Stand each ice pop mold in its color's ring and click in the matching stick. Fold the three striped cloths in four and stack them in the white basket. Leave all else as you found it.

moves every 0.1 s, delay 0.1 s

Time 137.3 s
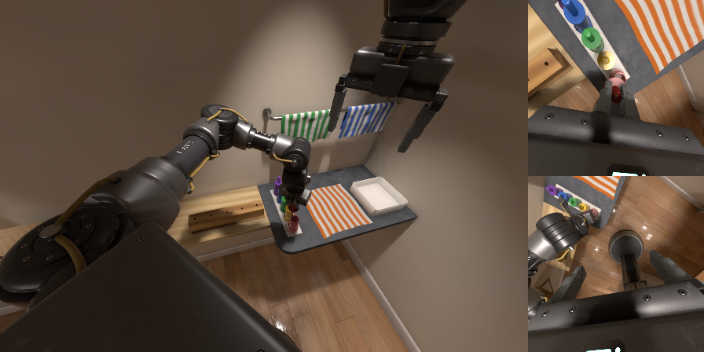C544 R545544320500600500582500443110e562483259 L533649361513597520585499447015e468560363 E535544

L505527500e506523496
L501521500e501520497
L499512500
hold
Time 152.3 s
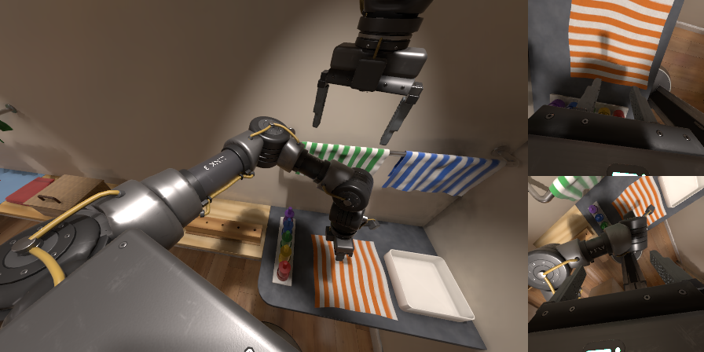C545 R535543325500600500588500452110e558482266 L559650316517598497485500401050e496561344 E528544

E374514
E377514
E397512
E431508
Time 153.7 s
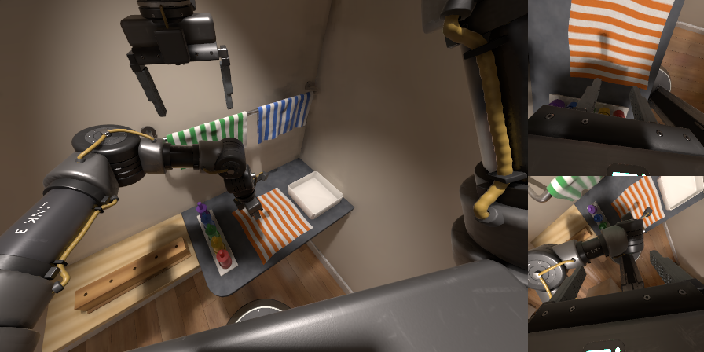C549 R470542329500600500597500523110e526480298 L490649335515598509552500414050e425560317 E489549

R547505522500486500500e544492512 L501508500
R546505522500486500497e541495511 L501508500
R545504522500486500500e538497509 L500509500
R544504522500486500497e536498506 L499509500
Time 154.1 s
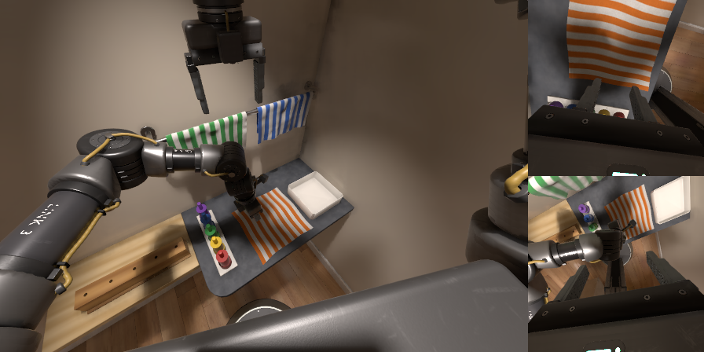C549 R486544337500600500592500540099e542476302 L490652335515599509552500414050e424563317 E489549

R544504521500486500500 L499509500
R545505521500486500497 L500508500
R543507521500486499500 L500509500
R540511520501486499496 L500509500
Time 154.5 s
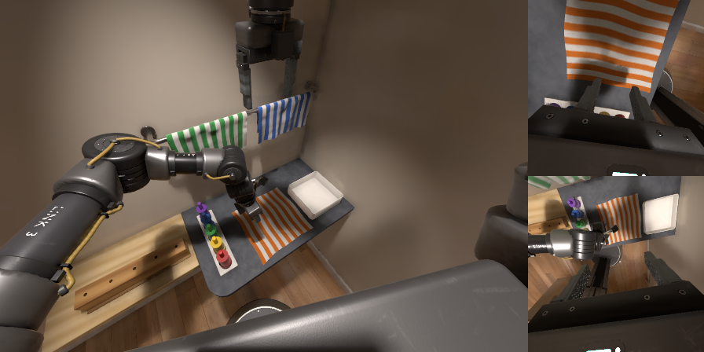C549 R504546345499600500582501557093e556476304 L490655335515598509552500414050e425565316 E489549

R534515518501486500500 L499509500
R530519516500486500496 L499508500
R524524513500485501500 L500508500
R520529512501484502496e527516516 L500509500
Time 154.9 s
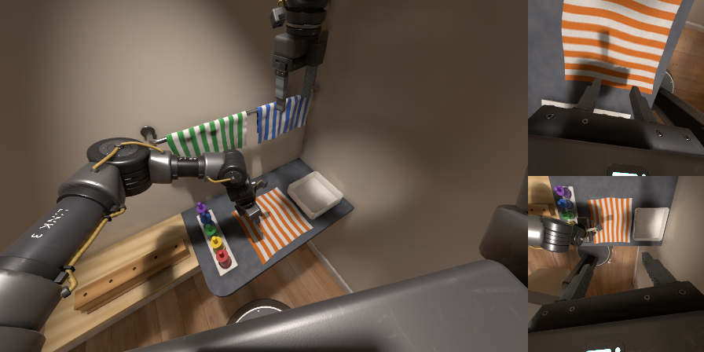C549 R519551353499600500569500572085e566478307 L490659335515599509552500414050e425568316 E489549

R515534510502483503500 L500509500
R511538508502483504496 L500509500
R507541506501483504500 L500509500
R505543505501483503496e519529522 L499509500
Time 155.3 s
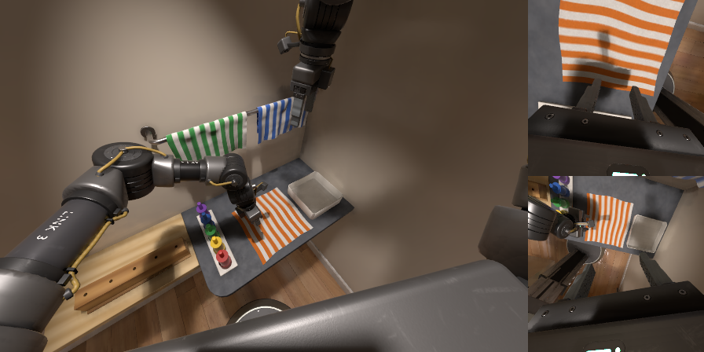C549 R525565357496600501551501586077e576485313 L490663335515598509552500414050e425570316 E489549

R504543505501483503500 L499509500
R504544506501484503496 L499509500500499500500
R505544506501484503500 L500508500
R505544505501483504496e514532518 L500508500
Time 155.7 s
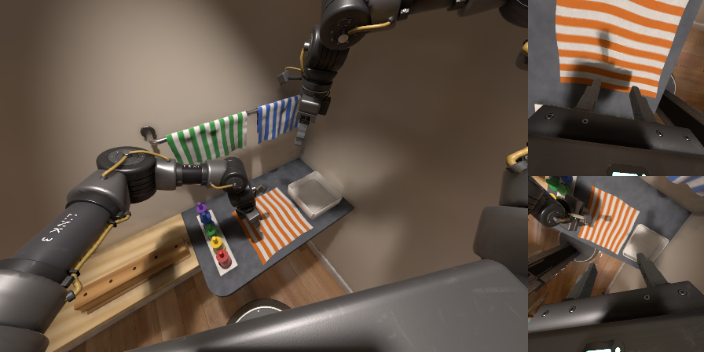C549 R527582359491600501529502596069e583496321 L490666335515599509552500415050e426573315 E489549

R504543504502483504500e514533517 L500508500
R504543504502483504496e512535516 L500509500
R504544504501483503500 L500509500
R503546504501484503500 L500509500
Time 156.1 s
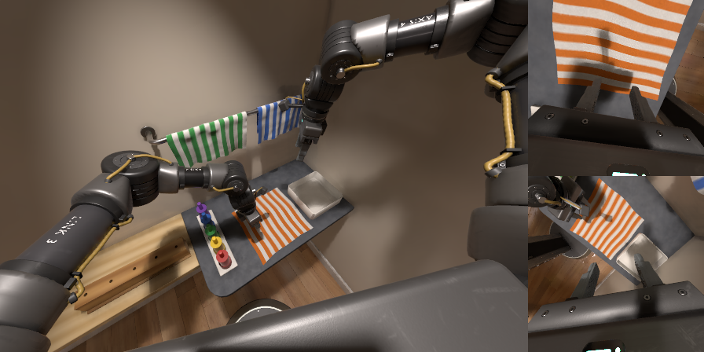C549 R529600361486599500506501600061e588509328 L490670336515599509552500415050e426575315 E489549

R502546503501486503500 L500508500
R502547502501488503497e505539513 L499509500
R501547502500490502500 L499509500
R501549502500491502500 L500509500
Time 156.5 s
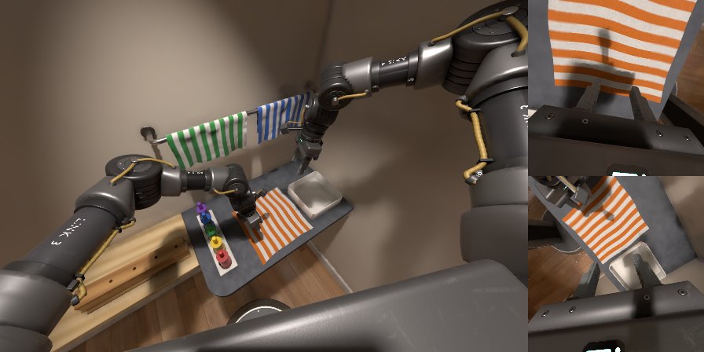C549 R530618362482598497485500599058e590522333 L490673336515599509552500415050e427578314 E489549

R500550501500491502500 L500508500
R499550500500492502497e498539508 L499509500
R499549500500492502507e497543507 L499509500
R499549500499492501500e497543507 L500509500
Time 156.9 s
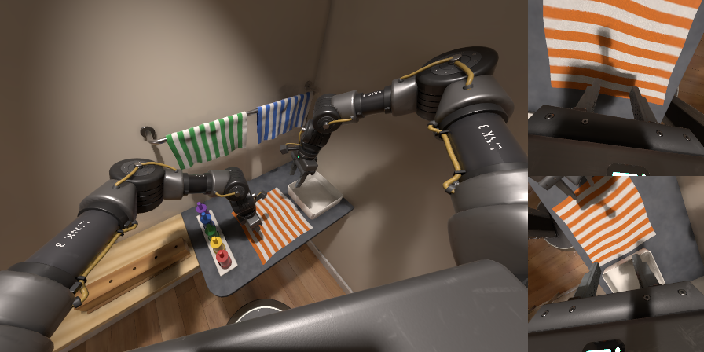C549 R530638363480598494473500596055e589537338 L490677336515599509552500415050e428580313 E489549

R500550500500491502500e493538505 L500508500
R499550500500491502497 L500509500
R499549500500491502507e489538502 L499508500
R499549500500492501500e488541500 L499508500
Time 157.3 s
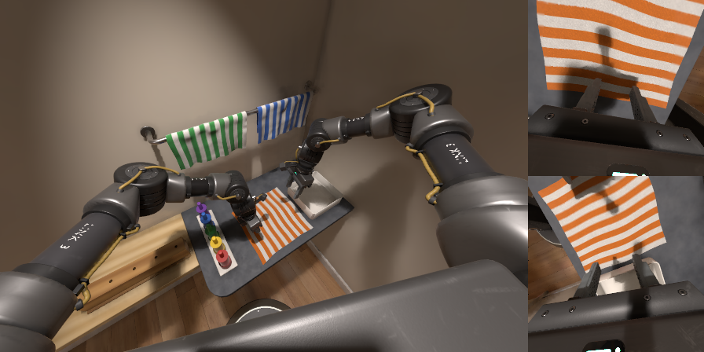C549 R530658363479597491462500592055e585553340 L490680336515599509552500415050e428582313 E489549

R499550500500492502500 L499509500
R499548500500492502500 L500509500
R500539500500493501500 L500507500
R500528500500495501500 L500504500
